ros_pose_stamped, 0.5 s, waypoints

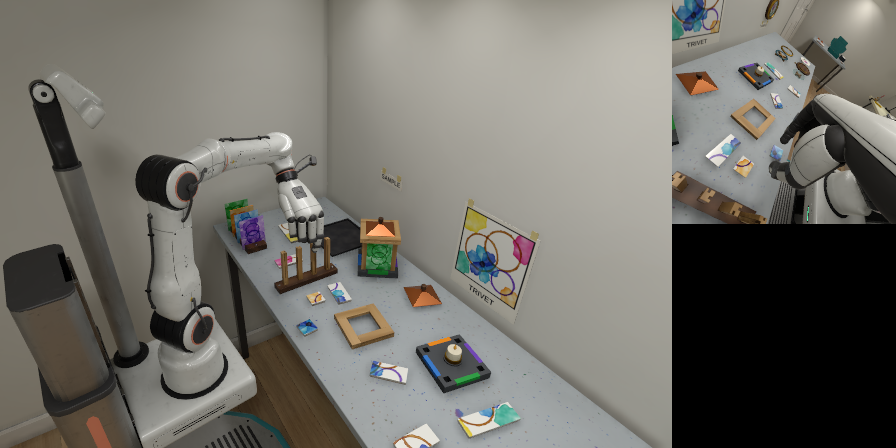R 475 71 229, 1 -2 -100, -6 -100 2, 22, tips 22 36 177, 21 97 178, 9 62 105, -14 57 94, -31 56 84. Base. Camera -94 -799 903, 53 68 -51, 80 -60 2
pose: {position: {x: 0.4752, y: 0.0709, z: 0.2289}, orientation: {x: 0.999, y: -0.031, z: 0.005, w: 0.009}}
gripper: {position: 0.0222}
thumb: {thumb_x: 0.0215, thumb_y: 0.0360, thumb_z: 0.1768}
index: {index_x: 0.0213, index_y: 0.0973, index_z: 0.1783}
middle: {middle_x: 0.0091, middle_y: 0.0617, middle_z: 0.1050}
ring: {ring_x: -0.0138, ring_y: 0.0572, ring_z: 0.0938}
little: {little_x: -0.0305, little_y: 0.0555, little_z: 0.0843}
base: {forward: 0.0000, left: 0.0000, turn_left: 0.000}

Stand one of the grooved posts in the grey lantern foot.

pose: {position: {x: 0.4406, y: 0.1687, z: 0.1884}, orientation: {x: 0.999, y: -0.036, z: -0.002, w: 0.002}}
gripper: {position: 0.0223}
thumb: {thumb_x: 0.0216, thumb_y: 0.0357, thumb_z: 0.1769}
index: {index_x: 0.0211, index_y: 0.0966, index_z: 0.1784}
middle: {middle_x: 0.0089, middle_y: 0.0622, middle_z: 0.1046}
ring: {ring_x: -0.0138, ring_y: 0.0573, ring_z: 0.0940}
little: {little_x: -0.0298, little_y: 0.0558, little_z: 0.0834}
